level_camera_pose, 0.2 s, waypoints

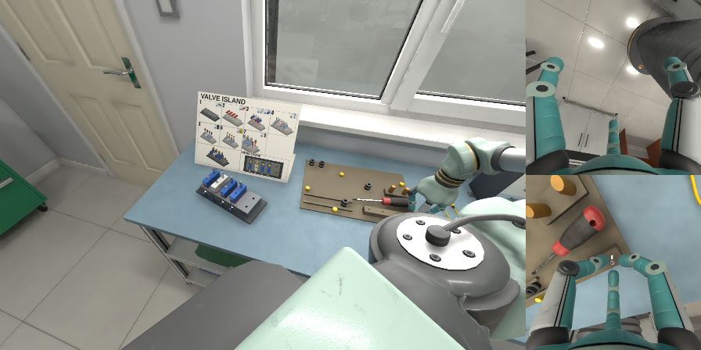R 501 560 378, 0 100 0, 28 0 -96, 19, tips 0 -17 146, 15 9 147, -15 9 146. L -437 294 -55, 0 100 0, 79 0 61, 142, tips 0 82 147, 71 -41 147, -71 -41 147. Base. Head -38 46. Camera 1392, 0 72 70, 100 0 0
R625640344500600500528500404019t500500500i500500500m500500500 L391573236500600500579500561142t500500500i500500500m500500500 B500500500 E500500

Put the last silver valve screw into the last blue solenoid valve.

R625644345500600500528500404019m499500500
